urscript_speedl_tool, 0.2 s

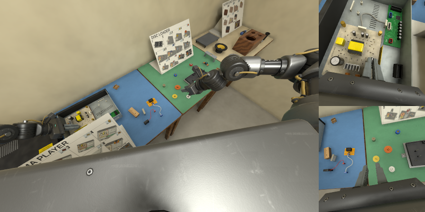R 158 526 406, -40 82 41, 71 0 70, 22. L -534 661 208, 46 82 35, 61 0 -80, 5. Base. Camera 701, 0 88 48, 100 0 0

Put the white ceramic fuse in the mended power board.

speedl(in_tool([0.000, 0.000, 0.000, 0.00, 0.00, 0.00]), a=5) # right
rq_move(203) # right
speedl(in_tool([0.002, 0.002, 0.000, 0.00, 0.01, 0.00]), a=5) # left
rq_move(255) # left
set_base([0.000, 0.000, 0.00])
